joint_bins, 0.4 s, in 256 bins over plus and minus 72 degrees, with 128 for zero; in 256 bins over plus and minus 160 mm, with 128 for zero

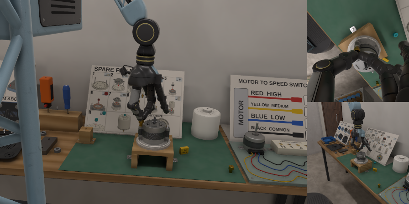R joints -12 66 -38 117 -95 -34 122, 563 -188 953, -1 0 -100, 85 -52 -1, 0, tips 0 -11 173, 30 96 175, 0 9 176, -30 104 173. Torso joints 795. Base. Camera -286 -278 1285, 95 6 -32, 9 -99 6

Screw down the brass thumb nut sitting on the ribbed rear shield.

127 129 126 128 129 126 167 0 128 126 129 128 127 128 128 132 129 128 127 129 128 128 128 128
